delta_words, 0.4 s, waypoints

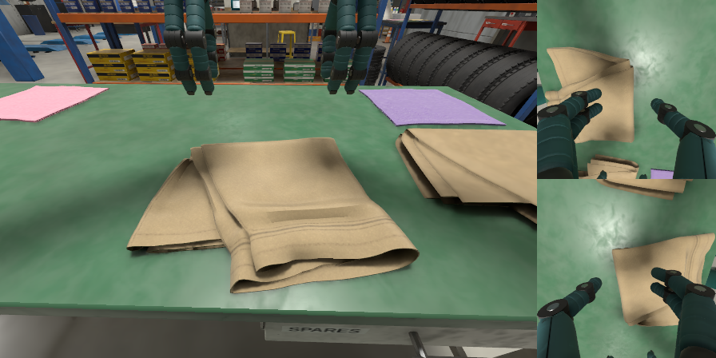R 96 76 330, 1 100 -4, 2 -4 -100, 68, tips 0 -43 146, 12 42 147, -12 42 146. L -90 75 326, 0 100 -3, -1 3 100, 68, tips 0 43 145, 12 -42 147, -12 -42 147. Base. Head 0 40. Camera 1039, 0 64 77, 100 0 0

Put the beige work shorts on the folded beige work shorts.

R left 11 down 112 away 8 tipnear 3 ccw 4 open 1t500499500i500500500m500500500 L down 113 near 4 tipnear 3 ccw 4 open 1t500500500i500500500m500500500 B500500500
